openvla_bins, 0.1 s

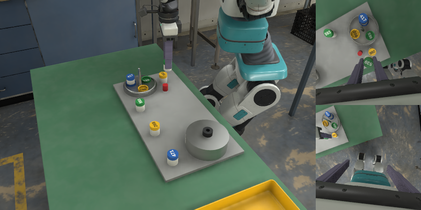R 126 -497 1136, 2 77 63, 7 -63 77, 128. L 36 -158 1065, 1 77 63, -11 -63 77, 31. Camera 664, -2 -77 -63

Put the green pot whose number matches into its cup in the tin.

128 128 128 128 128 128 255 112 122 125 128 123 124 55
